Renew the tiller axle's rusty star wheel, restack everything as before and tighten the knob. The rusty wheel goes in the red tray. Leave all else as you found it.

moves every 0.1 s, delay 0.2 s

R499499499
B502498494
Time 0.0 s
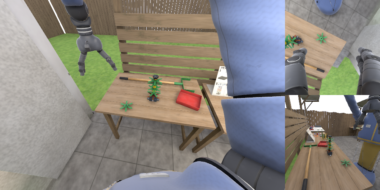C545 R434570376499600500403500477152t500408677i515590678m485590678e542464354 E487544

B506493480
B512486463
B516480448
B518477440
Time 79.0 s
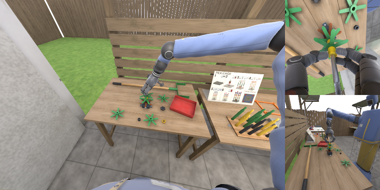C543 R506627396467594508443486419016t500478659i515517660m485516661e630517346 E501543

Rt500503498i500498498m500498498
Rt500507497i500497498m500498498
R499499499t500506497i500498498
Rt500505498i500496498m500497498
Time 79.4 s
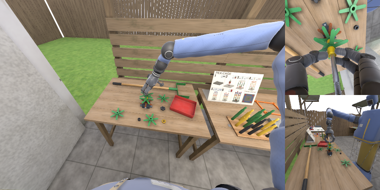C543 R506627396467594508443486419014t500477659i515515660m485513661e630517346 E501543

hold
R499498499m500496497
R499495499
R499491499
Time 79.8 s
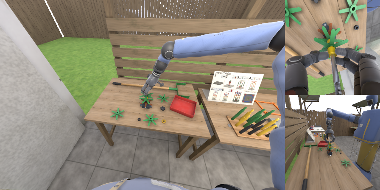C543 R506627396467594508443486419013t500479658i515516660m485514661e630517346 E501543

R499483499
R499476499
R499470499e499484494
R499468499e499482493
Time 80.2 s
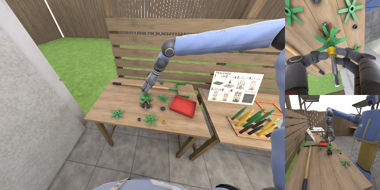C543 R506624396467594508443486419013t500479658i515516660m485514660e630515345 E501543

R498466499e500483493
R499466499e501485493
R499466500e500485493
R498466500e500485493
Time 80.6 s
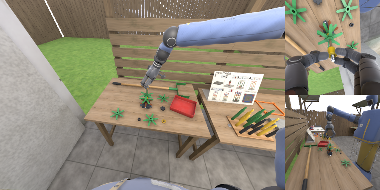C543 R506611396467594508443487419013t500479658i515516660m485514660e630507342 E501543

R498468499t500505498i500495498
R496470498500499499500
R488477493500497500500
R477487487499496500500
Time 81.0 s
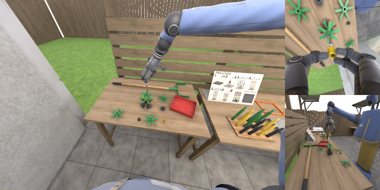C543 R506597396467594508443487419013t500479658i515516660m485514660e630500339 E501543

R468504480499496500500e480499512
R462519477499496500500e477506517
R462532476500496500500e477514520
R467539477500497500500i500495497e479520521
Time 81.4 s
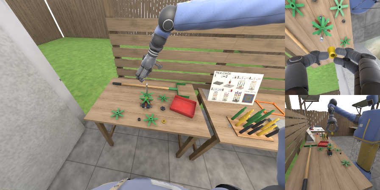C543 R496593390467594505448486416013t500479658i515516660m485514660e625497340 E501543

R472543477499497500500i500494497m500495497e482525521
R476545478499497500500t500506498e483529521
R479549479500497501500t500507497m500494496e484530519
R481550480500497501500e484532518
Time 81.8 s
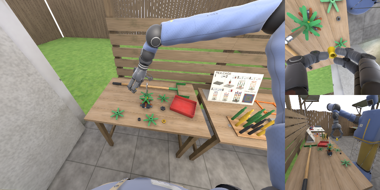C543 R484608382467594503451486414013t500479658i515516660m485514660e615503349 E501543

R485550480500497500500e488532516
R487551481500497500500e489534515
R491552483500497500500e491537514
R494553485500496501500e492539512
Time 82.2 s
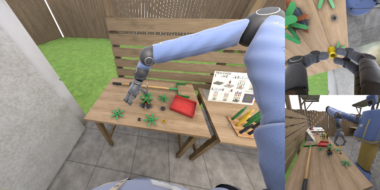C543 R476632372467594501455485412013t500479659i515516660m485514660e607515357 E501543

R498549490500497501500e495536509
R499543494500497500500e497531507
R500534497e496526505
R499527498t500505498m500495497e500521503
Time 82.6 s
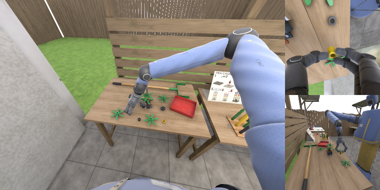C543 R474652368466594499460484410013t500479659i515516660m485514660e603530362 E501543

R499517499i500495497e500514502
R500509499t500503499i500496498m500497498e500509501
R500503500t500501499i500499499m500499499e503504500
Rt500499500i500501500m500501500e501504500
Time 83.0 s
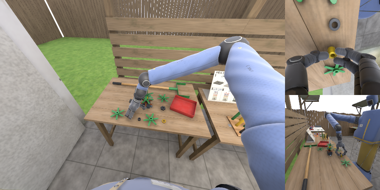C543 R474665367467594498461484409013t500479659i515516660m485514660e601539364 E501543

R499499499t500498500i500502500m500502500
Rt500496500i500504500m500504500
Rt500495500i500505500m500505500
Rt500492500i500510500m500512500
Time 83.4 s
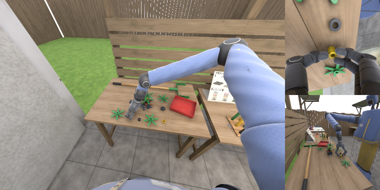C543 R474666367467594498461484409016t500478659i515517660m485515660e601540364 E501543

Rt500496500
hold
hold
R499492499t500501500i500499500m500500499
